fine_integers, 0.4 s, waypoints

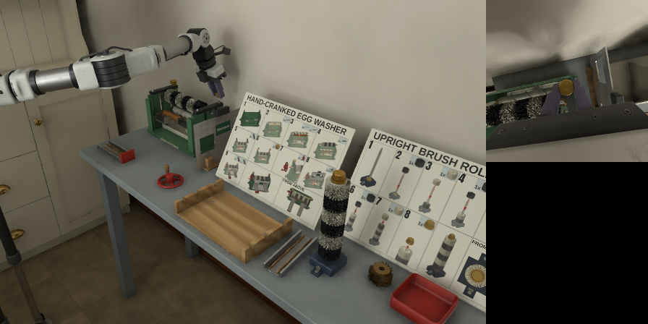R 948 146 993, 31 13 -94, 43 -90 2, 27. Base. Camera 572 -1267 1529, 27 83 -49, 95 -32 0
94755,14606,99297,-29627,-6829,-5251,2657,0,0,0

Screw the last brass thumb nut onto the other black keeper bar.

94770,14614,99062,-29583,-6806,-5224,1254,-1,-6,1
